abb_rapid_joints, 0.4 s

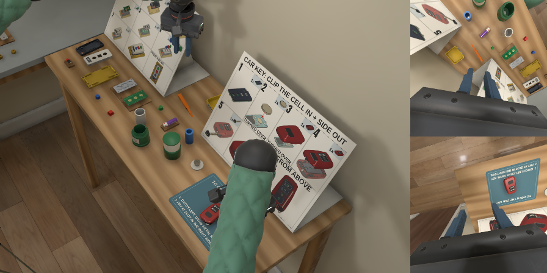R joints 84 55 -72 105 89 -103 39, 766 -324 170, 0 0 -100, -17 99 0, 58. L joints 97 41 -83 92 95 -103 96, 841 209 239, 0 3 -100, -70 72 3, 25. Torso joints 545. Base. Camera 423 -793 1116, 29 58 -76, 90 -43 1
T_ROB_R: MoveAbsJ [83.6,54.9,-71.6,104.6,89.3,-103.5,39.2], vmax, fine, tool0;
T_ROB_R: g_MoveTo 58.3;
T_ROB_L: MoveAbsJ [97.2,40.7,-83.1,91.9,94.6,-102.5,96.1], vmax, fine, tool0;
T_ROB_L: g_MoveTo 25.2;
Set_torso [544.8];
Set_base [0.0,0.0,0.0];

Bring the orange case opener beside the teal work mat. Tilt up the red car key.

T_ROB_R: MoveAbsJ [79.9,48.0,-74.3,108.6,85.7,-99.4,42.1], vmax, fine, tool0;
T_ROB_L: MoveAbsJ [92.1,41.9,-86.4,93.3,89.6,-96.8,127.6], vmax, fine, tool0;
Set_base [-0.2,0.0,0.0];
